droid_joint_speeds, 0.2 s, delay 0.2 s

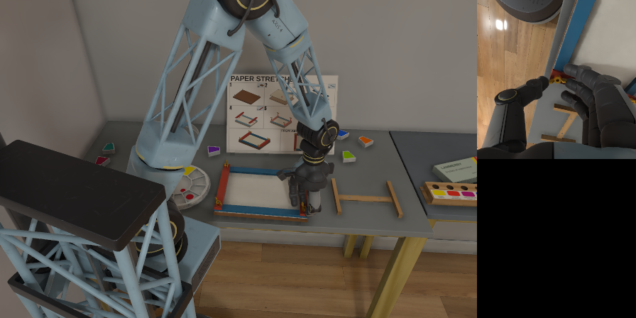R joints 38 22 3 131 -4 27 -65, 448 -275 66, 0 -1 -100, 83 55 -1, 30, tips 0 -27 176, 30 21 177, 0 27 178, -30 21 177. Torso joints 448. Base. Camera -348 -398 864, 72 31 -62, 40 -92 0

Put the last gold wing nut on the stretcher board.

[-0.39, 0.01, -0.46, 0.02, 0.42, 0.01, 1.50, 0.89, 0.000, 0.015, -0.006, 0.000, 0.000, 0.000, 0.000, 0.012, 0.011, 0.000, -0.009, -0.001, 0.000, 0.000, 0.000, 0.00]
